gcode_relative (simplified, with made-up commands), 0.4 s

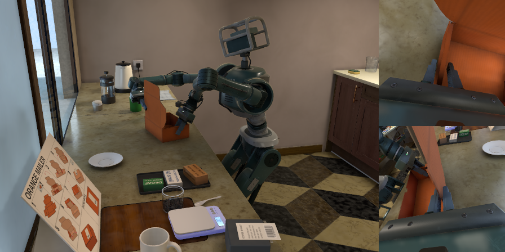R 550 -76 135, -27 84 -48, 95 30 -1, 7. L 416 87 46, 51 12 -85, 29 -96 3, 26. Base. Camera 704 1746 692, -20 -92 -34, -98 21 0

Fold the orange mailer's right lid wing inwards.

T1 G91 G1 X-8.8 Y-25.5 Z0.5 A0.2 B-0.2 C0.0 S46.1
T2 G91 G1 X-14.2 Y19.4 Z46.6 A-11.4 B6.2 C4.8 S13.6
